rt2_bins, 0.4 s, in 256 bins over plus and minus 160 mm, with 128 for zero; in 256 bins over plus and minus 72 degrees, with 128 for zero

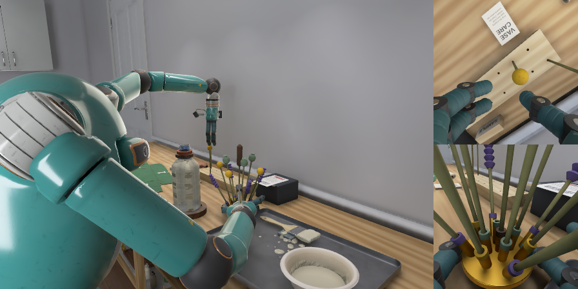R 478 216 34, 26 94 -21, 96 -23 14, 89, tips 0 -56 150, 12 76 146, -12 24 146. L 454 563 190, -2 0 -100, 33 94 -1, 30, tips 0 24 146, 12 -23 147, -12 -23 147. Base. Camera 211 -711 447, 20 96 -21, 98 -21 -3

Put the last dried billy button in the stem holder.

0 128 128 128 128 128 128 107 128 128 128 128 128 128 128 128 128 121 145 124 128 126 123 193 128 128 128 128 128 128 128 128 128 128 128 128
